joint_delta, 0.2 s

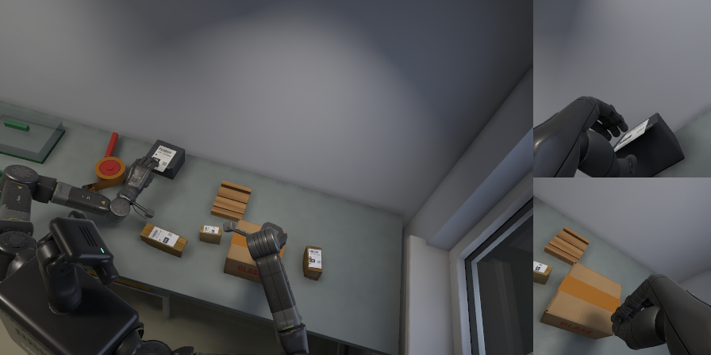R joints 91 58 -62 115 72 -86 43, 489 -237 259, 0 0 -100, 99 17 0, 0, tips 14 39 124, 21 48 125, 4 49 125, -12 51 121, -28 53 110. L joints 65 53 -94 104 -35 -73 114, 600 295 81, 79 21 -58, -56 -14 -82, 34, tips 15 -22 124, 21 -72 125, 4 -72 125, -12 -72 122, -28 -74 109. Torso joints 244. Base. Camera -140 -444 1387, 59 24 -77, 54 -82 16

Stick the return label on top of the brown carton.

Rt500504499i501501500m500500500r500500500l500500500 L506490508468507525503501t500500500i500500500m500500500r500500500 B500500500
